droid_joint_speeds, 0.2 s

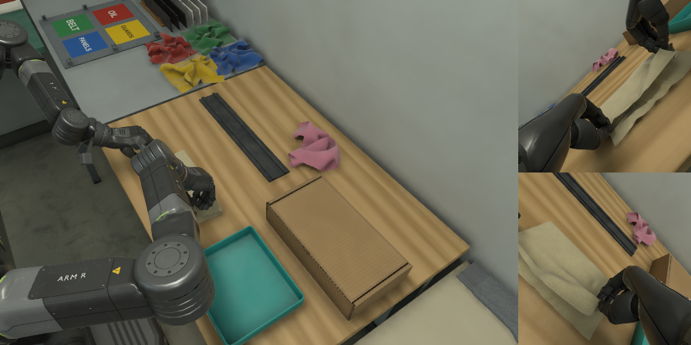R joints 103 32 -105 112 66 -69 77, 461 -67 49, -17 -3 -99, 97 17 -17, 0, tips 14 45 122, 21 57 126, 4 56 126, -13 55 121, -28 56 109. L joints 95 55 -116 136 15 -63 92, 429 142 24, 26 -7 -96, -93 26 -27, 0, tips 11 -50 121, 21 -49 125, 3 -56 127, -13 -52 122, -28 -54 109. Torso joints 257. Base. Camera 278 -651 841, 36 55 -76, 84 -55 0

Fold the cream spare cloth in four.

[0.00, 0.00, 0.00, 0.00, 0.00, 0.00, 0.00, 0.92, 0.000, -0.028, 0.005, 0.002, 0.005, 0.000, 0.000, 0.005, 0.000, 0.000, 0.000, 0.000, 0.000, 0.013, 0.000, 0.00, 0.00, 0.00, 0.00, 0.00, 0.00, 0.00, 0.93, 0.006, 0.033, 0.006, 0.000, 0.000, 0.000, 0.001, -0.006, -0.001, 0.000, -0.007, 0.000, 0.001, -0.007, 0.000, 0.000, 0.000, 0.000, 0.00]
